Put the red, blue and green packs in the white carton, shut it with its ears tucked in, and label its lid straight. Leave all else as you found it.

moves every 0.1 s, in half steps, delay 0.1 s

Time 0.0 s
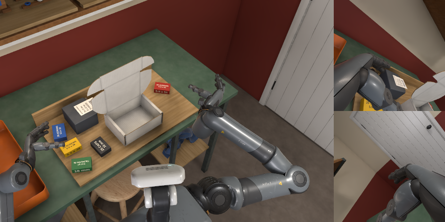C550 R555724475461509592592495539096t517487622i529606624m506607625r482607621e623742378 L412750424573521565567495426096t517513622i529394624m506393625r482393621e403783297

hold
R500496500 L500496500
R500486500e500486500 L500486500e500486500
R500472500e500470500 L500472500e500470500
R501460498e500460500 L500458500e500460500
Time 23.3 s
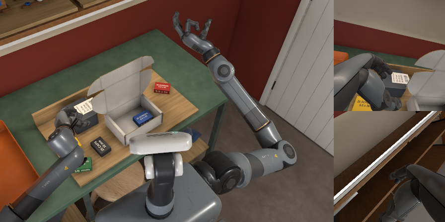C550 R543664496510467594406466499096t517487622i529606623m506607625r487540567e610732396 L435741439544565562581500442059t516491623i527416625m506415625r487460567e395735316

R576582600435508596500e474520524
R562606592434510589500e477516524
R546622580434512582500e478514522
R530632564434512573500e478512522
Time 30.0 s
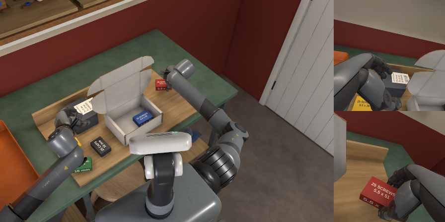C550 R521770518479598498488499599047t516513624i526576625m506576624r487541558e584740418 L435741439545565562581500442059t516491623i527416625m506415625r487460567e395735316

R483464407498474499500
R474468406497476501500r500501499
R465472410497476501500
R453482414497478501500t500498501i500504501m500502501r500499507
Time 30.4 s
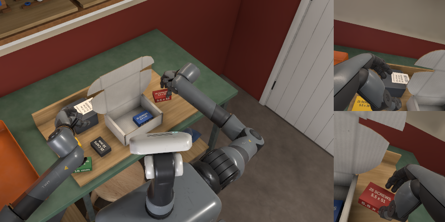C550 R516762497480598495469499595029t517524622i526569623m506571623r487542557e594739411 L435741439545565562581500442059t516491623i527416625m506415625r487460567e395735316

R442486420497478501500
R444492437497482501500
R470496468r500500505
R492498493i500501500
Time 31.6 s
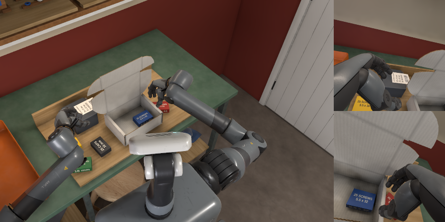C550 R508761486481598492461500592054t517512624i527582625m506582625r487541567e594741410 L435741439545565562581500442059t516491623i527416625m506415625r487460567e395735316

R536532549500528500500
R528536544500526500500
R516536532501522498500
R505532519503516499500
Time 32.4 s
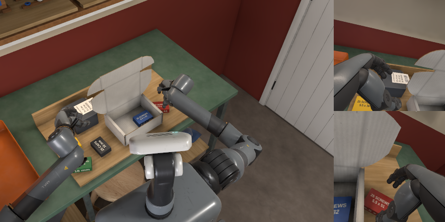C550 R516773498479598497487500599072t517502624i528590625m506591625r487541567e590745409 L435741439544565562581500442059t516491623i527416625m506415625r487460567e395735316

R496524500
R493548500
R493552500
R493546500
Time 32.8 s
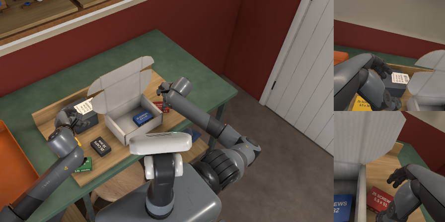C550 R515779498479598497486500599072t517502624i528590625m506591625r487541567e589748408 L435741439544565562581500442059t516491623i527416625m506415625r487460567e395735316

R496542500
R497536498
R498520499
hold
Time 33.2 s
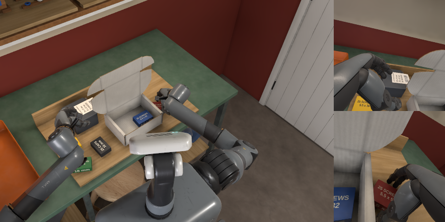C550 R514787498479598498486500599071t517502624i528590625m506590624r487541567e588750407 L435741439544565562581500442059t516491623i527416625m506415625r487460567e395735316

Rm500501500
hold
Rt500502500i500497500m500497500
Rt500508500i499491500m500492501
Rt500512500i499487500m500488501
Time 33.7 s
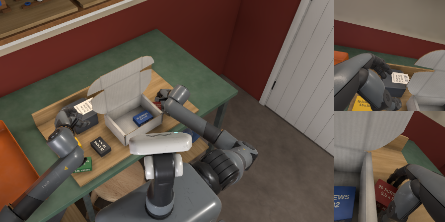C550 R514787498479598498486499599070t517503624i527589625m506590624r487541567e588750407 L435741439545565562581500442059t516491623i527416625m506415625r487460567e395735316

Rt500511500i499488500m500488500
Rt500510500i500495500m500488500
Rt500499500i500500501m500496500
Rt501503500i500497500m500501500r500500499
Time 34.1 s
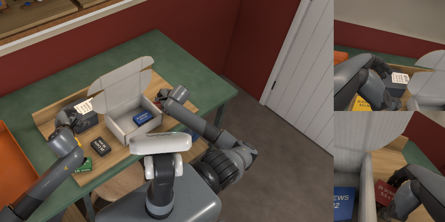C550 R513787498479598498486499599050t516513624i526578625m506581625r487541567e587750407 L435741439545565562581500442059t516491623i527416625m506415625r487460567e395735316

Rt501508499i499493499m500499499r500500497
R501502498t501513499i499492499m500496499
R501484498498498499500m500495499r500500497
R504460500498496499500t501514498i499490499m500492499r500500497
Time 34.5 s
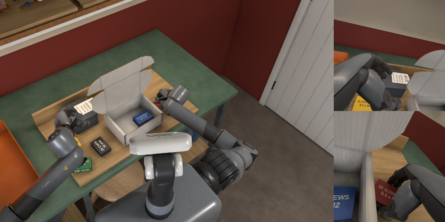C550 R514787498480598497486500599048t516515624i526578625m506580624r487541564e588750407 L435741439545565562581500442059t516491623i527416625m506415625r487460567e395735316

R514428513500486500500t502514498i499488498
R520410517500476500500r500500497
R507408492499470502500t502515498r500500497e526450520
R484416463499468502500e523458511
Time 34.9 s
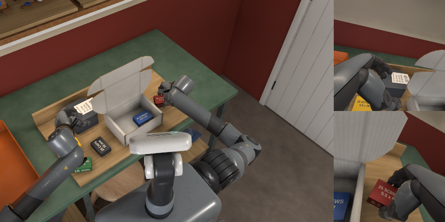C550 R517772499480598495473500596047t516514624i526577625m506578624r487541561e592741411 L435741439545565562581500442059t516491623i527416625m506415625r487460567e395735316

R460436442500472500500r500501497
R439458430500478500500
R428474428500482500500
R423482430498482499500r500501499
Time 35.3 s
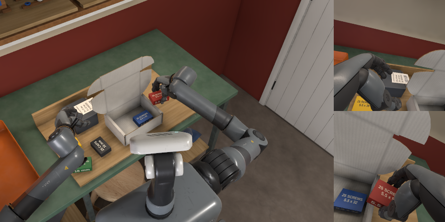C550 R506760486481598491455499589047t516514624i526577625m506578624r487542557e593739412 L435741439545565562581500442059t516491623i527416625m506415625r487460567e395735316

R418490434498482499500
R416498437500484500500
R418506443499484502500
R424512451499484502500
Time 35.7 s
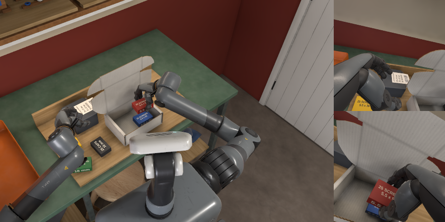C550 R488759472484598489443500583047t516514624i526577625m506578624r486543557e585741416 L435741439544565562581500442059t516491623i527416625m506415625r487460567e395735316

R444518465499484502500
R465520477499488502500
R484514488500494500500
hold
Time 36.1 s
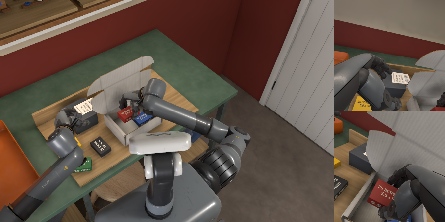C550 R477763465484598486435500576047t516514624i526577625m506578624r486543557e580743418 L435741439544565562581500442059t516491623i527416625m506415625r487460567e395735316

hold
hold
R497526501
R494556503
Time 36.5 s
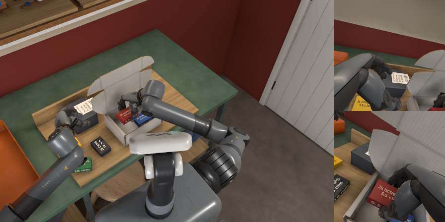C550 R477765465485598487435500576047t516514624i526577625m506578624r486543557e580744417 L435741439545565562581500442059t516491623i527416625m506415625r487460567e395735316

R495572501
R498574499
R501562498
R501546498
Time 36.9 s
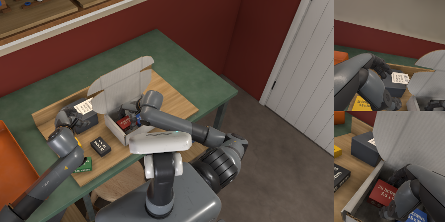C550 R476781465485598486435500576047t516514624i526577625m506578624r486543557e580749413 L435741439545565562581500442059t516491623i527416625m506415625r487460567e395735316

R501534498
R503526499
R501514498
hold
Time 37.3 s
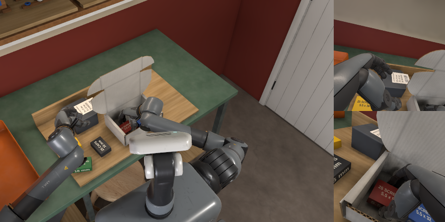C550 R476786465484598487435500576047t516514624i526577625m506578624r486543557e580751411 L435741439544565562581500442059t516491623i527416625m506415625r487460567e395735316

hold
hold
R500500500500500500500
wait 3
Rt502509499i500494499m500497500
Rt500502500i500499500m500499500
Rt500499500i500501500m500501500
Rt500499500i500501500m500502500
Rt500498500i500502500m500502500
Rt500498500i500502500m500503500
Rt500496500i501506500m500506500r500499503
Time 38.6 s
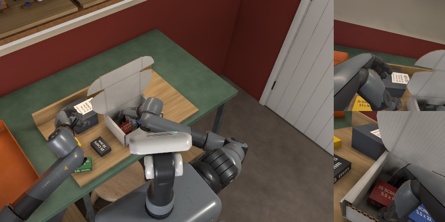C550 R476786465484598487435500576052t516511624i527580625m506580624r486543557e580751411 L435741439545565562581500442059t516491623i527416625m506415625r487460567e395735316

Rt501497500m500507501r500498506
Rm500506501r500498507
Rt501500500i500501500m500505501r500499506
Rr500500504
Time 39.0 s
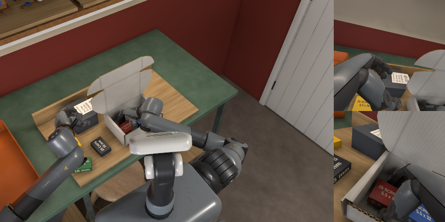C550 R476786465484598487435500576060t517509624i527585625m506586624r487540564e580751411 L435741439544565562581500442059t516491623i527416625m506415625r487460567e395735316

Rr500500503
hold
hold
R499482502497500501500m500501501 L497514489496512507500t500504500i500495500m500496500
R499458502 L494530478492524514500t500506500i501494500m500494500
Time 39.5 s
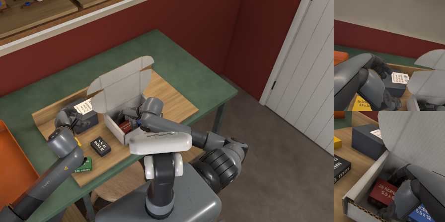C550 R476786465484598487435500576061t517509624i527585625m506588625r487540567e580750412 L435742438545565561580500440060t516491623i527415625m506415625r487460567e394734315

R499434502m500497500 L491536472488528516500
R503420499 L492536470488528516500
R511414502499500502500m500497499 L494538471490528517500i500499500
R527422504495502504500 L495540469490528517500
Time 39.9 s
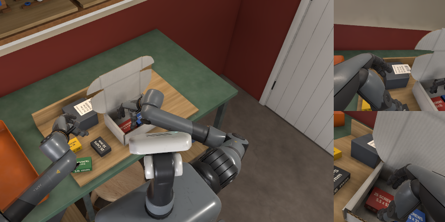C550 R476771465484598486435500576060t517509624i527585625m506586625r487540567e581746416 L433750432547575546566504425071t516497623i528410625m506409625r487460567e391728308

R559444514490506513500m500499500 L495542469488528516500
R587468525487508518500 L495542469488528516500
R598480534486508520500 L495542469490528517500e489464487
R598482543486508520500 L494540471490528517500
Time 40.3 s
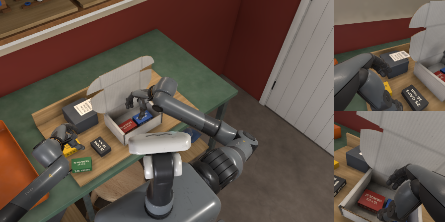C550 R491760469473594480439499579059t517509624i527585625m506585625r487540567e593742409 L432760424545585529547505412071t516497623i528409625m506409625r487460567e388721304

R590480552487510518500 L494540471488526516500
R583476560487510518500 L495538474488526516500
R578474564486510520500 L495534476488526516500
R574468568487510522500 L496530479491522516500
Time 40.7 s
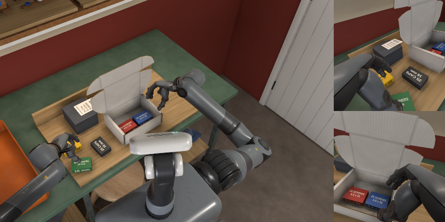C550 R510755481457586474445498583059t517509624i527585625m506585625r487540567e597742405 L431769418538592513528502404071t516497623i528409625m506409625r487460567e387716303

R573464570487510522500 L498516487495514509500
R572464567485510521500
R570468559485512521500
R567472548485512521500
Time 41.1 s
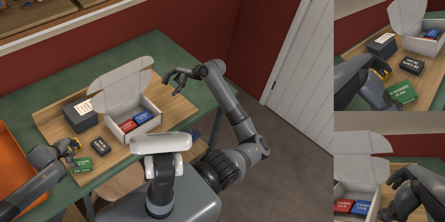C550 R526747495441574468452499588059t517509624i527585625m506585625r487540567e595740409 L430772415533594507519500402071t516497623i528409625m506409625r487460567e387715303

R556480535488508516500
R541488521494506510500
R520494509497504505500 L500500500
hold
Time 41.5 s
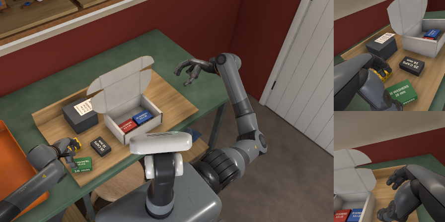C550 R536743502431564467457500590059t517509624i527585625m506585625r487540567e594738411 L431772415534594507519500402071t516497623i528409625m506409625r487460567e387715303

R500500500
hold
L502504501
L509524501
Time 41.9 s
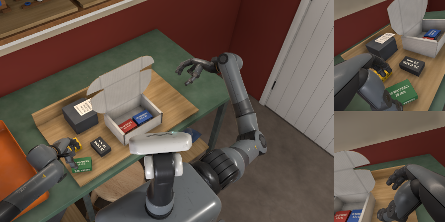C550 R536743502431564467457500590059t517509624i527585625m506585625r487540567e594738411 L430772415534594507519500402071t516497623i528409625m506409625r487460567e387715304

L513544501
L513550501500502500500
L512548500
L509542501
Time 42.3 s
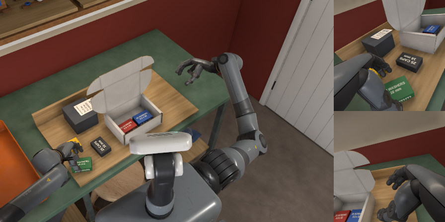C550 R536743502431564467457500590059t517509624i527585625m506585625r487540567e594738411 L433781416534594506518500402071t516497623i528409625m506409625r487460567e389722305

L504536500
L503522499
hold
hold
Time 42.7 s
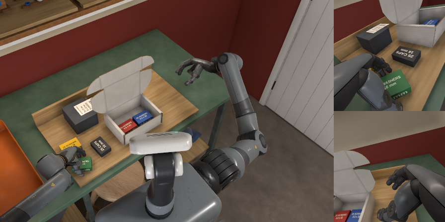C550 R536743502431564467457500590059t517509624i527585625m506585625r487540567e594738411 L434787416533594507518501402071t516497623i528409625m506410624r487460567e389725305

Lm500499500
Lt500497500i500502500m500503500
Lt500491500i499507500m500508500
Lt500487500i499511500m500512501
Lt500488500i499511500m500512501
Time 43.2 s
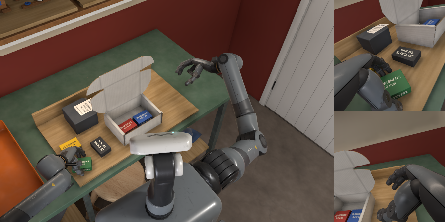C550 R536743502431564467457500590059t517509624i527585625m506585625r487540567e594738411 L434787416533594507518501402063t516492624i527414625m506411624r487460567e390725305

Lt500491500i499510500m500512500
Lt501504500i500501500m500511500
Lt501497500i500502500m500501499r500500499
Lt501491499i500505499m500500499r500500497
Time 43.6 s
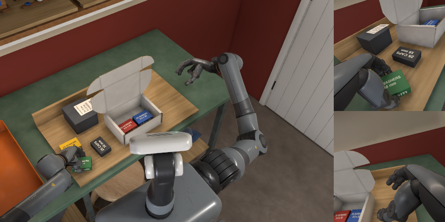C550 R536743502431564467457500590059t517509624i527585625m506585625r487540567e594738411 L434787416533594508518501402051t516487624i527421625m506420625r487460567e390725305

L500504496t501485498i499507499m500504498
L499486497t501488498r500500497
L501464503498496499500t501487498i499511499m500508499r500500497
L511442520500490500500r500500497e495480520
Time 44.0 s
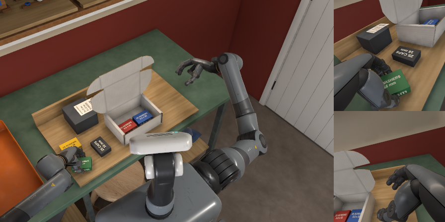C550 R536743502431564467457500590059t517509624i527585625m506585625r487540567e594738411 L434785416534594507519500402047t516484623i527420625m506419624r487460563e389724305

L529434538500484500500r500500497
L546438552500482500500t502486498r500500497
L557446561500484500500
L562454564500484500500r500499497
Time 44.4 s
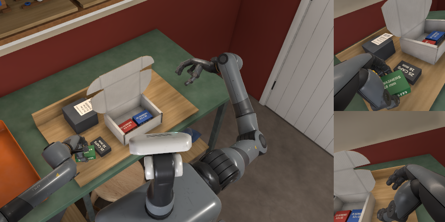C550 R536743502431564467457500590059t517509624i527585625m506585625r487540567e594738411 L441772425533594511530500405047t516484623i526422625m506421624r487460559e391724318

L566462562500486500500e533508591
L571466560500486500500e538504589
L574470559500486500500r500499499e545504589
L576476560502486501500e552502586
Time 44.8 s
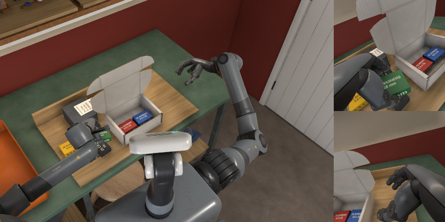C550 R536743502431564467457500590059t517509624i527585625m506585625r487540567e594738411 L456764439532594514541499409047t516484623i526422625m506421624r487459557e399726338

L576478560502484501500
L574482564500484500500
L570486566500484500500
L568490570502484501500e580486572
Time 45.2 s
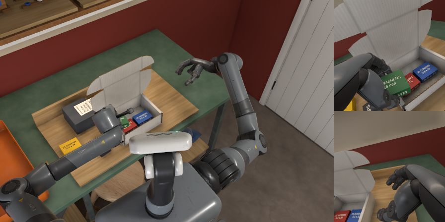C550 R536743502431564467457500590059t517509624i527585625m506585625r487540567e594738411 L473759453530594517551499414047t516484623i526422625m506421624r486458557e414725356

L562496573502484501500e585480565
L553502572500484500500e588482556
L544510567501484498500e586488543
L533516551503490499500e567494528
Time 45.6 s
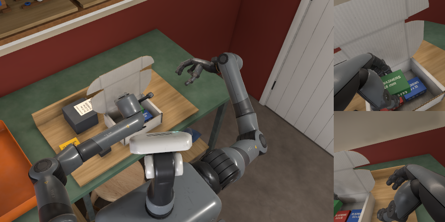C550 R536743502431564467457500590059t517509624i527585625m506585625r487540567e594738411 L486759470527594520561499421047t516484623i526422625m506421624r486458557e434721369

L519518532
L505512515
hold
hold
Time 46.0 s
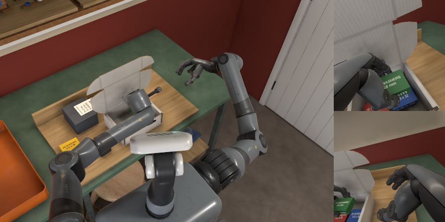C550 R536743502431564467457500590059t517509624i527585625m506585625r487540567e594738411 L490762476526594522564500423047t516484623i526422625m506421624r487458557e440721371

hold
L500522500
L500544500
L500554500500502500500
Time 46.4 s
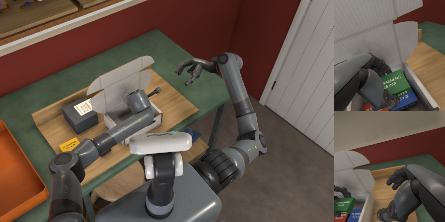C550 R536743502431564467457500590059t517509624i527585625m506585625r487540567e594738411 L490766476526594522564500423047t516485623i526422625m506421624r486458557e441723371

L500554500e504508498
L501544498e501492503
L498532499e500488504
L498524499e500490504
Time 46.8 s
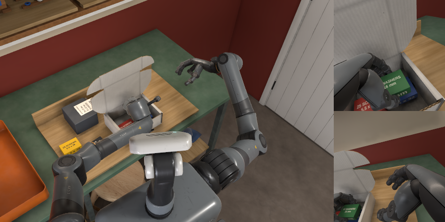C550 R536743502431564467457500590059t517509624i527585625m506585625r487540567e594738411 L490776476527594521563500422047t516485623i526422625m506421624r487458557e441723371

L498520499e501494503
L500510500
hold
hold
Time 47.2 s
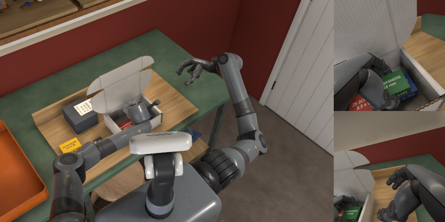C550 R536743502431564467457500590059t517509624i527585625m506585625r487540567e594738411 L490780476527594522563500422047t516485623i526422625m506421624r487458557e441723371

L500502500
Lt502489499i499507499m500504500
Lt501496500i500502500m500501500
Lt500501500i500499500m500499500
Lt500501500i500499500m500499500
Lt500502500i500498500m500498500
Lt500502500i500498500m500498500
Lt500505500i500495500m500495500r500501502
Lt500504500m500497500r500501505
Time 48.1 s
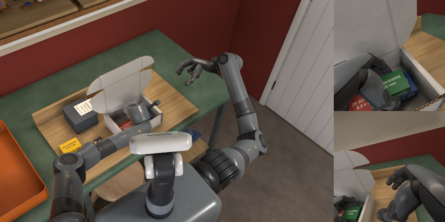C550 R536743502431564467457500590059t517509624i527585625m506585625r487540567e594738411 L490780476527594521563500422053t516488623i527419625m506418624r487458557e442723371

Lr500502506
Lr500501506
R499500497 L500496500r500501505
R501500487 L500476500r500500504
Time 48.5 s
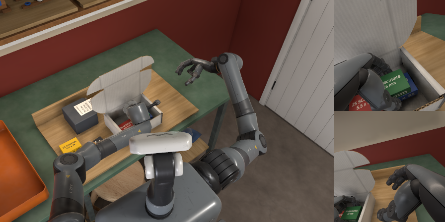C550 R536743502431564467457500590059t517509624i527585625m506585625r487540567e594738411 L490780476527594521563500422059t516491623i527415625m506416624r487460563e442723371

R503500474 L498452499
R503498463 L499432497
R504498454 L497424494501498498500e477466503
R507498448 L484438468506494494500e445480487
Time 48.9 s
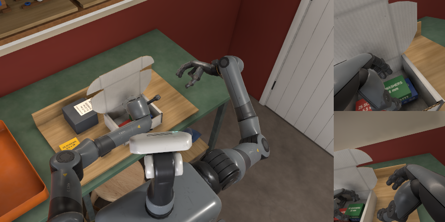C550 R537743496431564467457500590059t517509624i527585625m506585625r487540567e598741405 L490769476527594522563500422060t516491623i527415625m506416624r487460566e438717372

R506500446 L467460441512490488500e413506463
R504500442 L449476429513490486500e403518448
R504498442 L436484428512492488500e407516441
R505498443 L427484434511494490500
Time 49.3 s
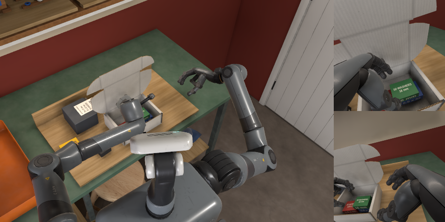C550 R539743484431564468458500591059t517509624i527585625m506585625r487540567e603745394 L481760464532589531568501427060t516491623i527415625m506416624r487460566e418719361

R509500445 L424480444508494491500
R509502449499498502500 L420474451507494492500
R506500455 L417470456507494492500e437496429
R503498460 L416470461508494491500e443490427
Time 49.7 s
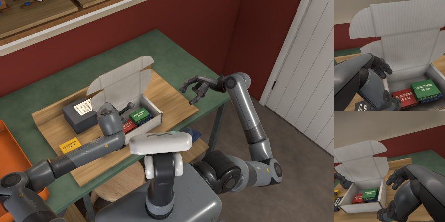C550 R541743472430564467457500590059t517509624i527585625m506585625r487540567e606748384 L465754452536585539572502430060t516491623i527415625m506416624r487460566e402720346

R501500466 L416470461508494491500e448488426
R503500474 L418470459507494492500
R504500481 L421470456507494492500
R502500489 L428478456508494491500
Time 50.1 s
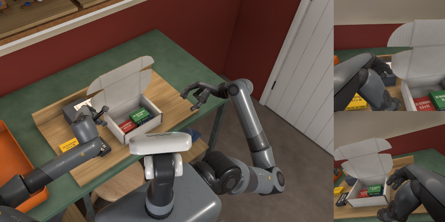C550 R541743465430564467457500590059t517509624i527585625m506585625r487540567e607749379 L446747443540579546575501434060t516491623i527415625m506416624r487460566e392718328

L436484458507494492500e474488422
L452490467506496494500e483486442
L469494477505496496500
L485498489
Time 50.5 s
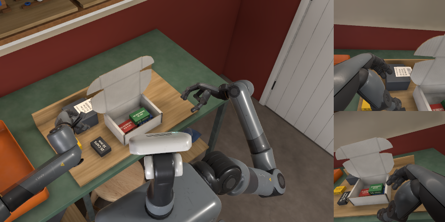C550 R541742464430564467457500590059t517509624i527585625m506585625r487540567e607749379 L434744435542575552578500437060t516491623i527415625m506416624r487460566e388716315

hold
hold
hold
hold
